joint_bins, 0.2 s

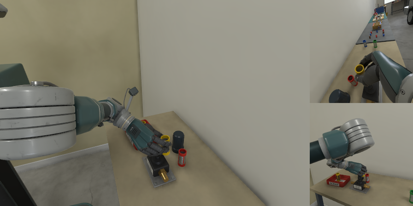R joints 109 37 -125 119 -141 96 12, 591 -174 152, 79 7 -60, 9 -100 0, 25, tips 16 26 124, 21 65 125, 4 66 125, -13 60 122, -27 62 109. Torso joints 687. Base. Camera 455 -590 535, 21 86 -46, 97 -24 -1

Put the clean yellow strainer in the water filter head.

125 125 129 137 128 137 136 28 128 128 128 128 128 128 128 128 128 128 128 128 128 128 128 128 128 128 128
